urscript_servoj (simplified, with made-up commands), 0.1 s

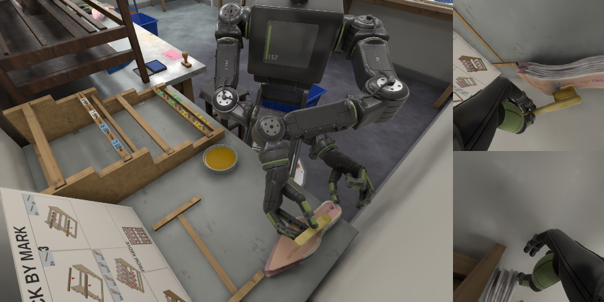R joints 59 -8 -90 78 -20 -46 8, 522 253 853, 96 6 -27, -4 99 10, 40, tips 14 19 125, 23 74 125, 6 75 125, -10 40 66, -21 39 60. L joints 85 9 -92 69 -151 88 148, 665 140 931, 49 86 -13, -56 42 72, 4, tips 12 -37 123, 21 -54 126, 4 -59 125, -13 -61 122, -28 -65 110. Torso joints 334. Base. Camera 901 40 1387, -63 -21 -75, -31 95 -1
right: servoj([1.0284, -0.1367, -1.5686, 1.3644, -0.3575, -0.8003, 0.1445])
right: rq_move(148)
right: set_thumb([0.014, 0.019, 0.125])
right: set_index([0.023, 0.074, 0.125])
right: set_middle([0.006, 0.075, 0.125])
right: set_ring([-0.010, 0.040, 0.066])
right: set_little([-0.021, 0.039, 0.060])
left: servoj([1.4857, 0.1652, -1.5987, 1.1968, -2.6396, 1.5402, 2.5814])
left: rq_move(245)
left: set_thumb([0.012, -0.037, 0.123])
left: set_index([0.021, -0.054, 0.126])
left: set_middle([0.004, -0.059, 0.125])
left: set_ring([-0.013, -0.061, 0.122])
left: set_little([-0.028, -0.065, 0.110])
set_torso([0.334])
set_base([0.000, 0.000, 0.0000])

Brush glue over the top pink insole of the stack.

right: servoj([1.0239, -0.1366, -1.5685, 1.3605, -0.3615, -0.7968, 0.1515])
right: rq_move(145)
right: set_thumb([0.021, 0.019, 0.125])
right: set_index([0.023, 0.075, 0.125])
left: servoj([1.4780, 0.2433, -1.5985, 1.3385, -2.6612, 1.5826, 2.6357])
left: rq_move(255)
left: set_thumb([0.015, -0.049, 0.119])
left: set_index([0.020, -0.048, 0.124])
left: set_middle([0.004, -0.058, 0.125])
left: set_ring([-0.012, -0.056, 0.121])
